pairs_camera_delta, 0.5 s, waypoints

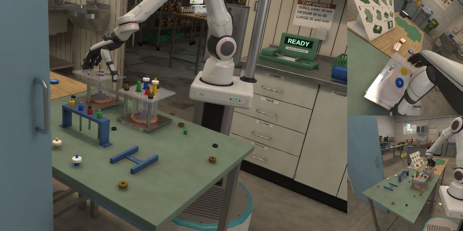R -350 -191 1634, -13 93 36, -82 -30 49, 136, tips 23 -32 167, 30 161 170, 6 160 172, -17 159 169, -40 150 144. Base. Camera 611, 11 -92 -37

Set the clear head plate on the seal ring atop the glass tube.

position x=+0 y=-1 z=-1 rotation rx=+0.4 ry=+0.1 rz=-0.2 thumb thumb_x=-5 thumb_y=+13 thumb_z=+3 index index_x=+0 index_y=-23 index_z=+7 middle middle_x=+1 middle_y=-9 middle_z=+2 ring ring_x=+1 ring_y=-13 ring_z=+4 | base forward=+0 left=+0 turn_left=+0.0
